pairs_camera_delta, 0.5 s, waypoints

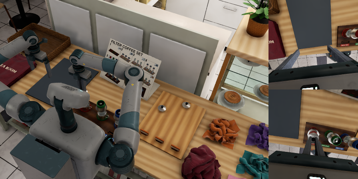R -319 0 1601, -3 68 73, 89 36 -29, 15. L -590 -113 1641, -4 68 73, 89 36 -29, 128. Base. Camera 1381, 3 -68 -73

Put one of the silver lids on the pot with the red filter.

R: position x=-1 y=+9 z=+11 rotation rx=+0.0 ry=+0.0 rz=-0.1 grip=-4 | L: position x=-1 y=+0 z=+0 | base forward=+0 left=+0 turn_left=+0.0
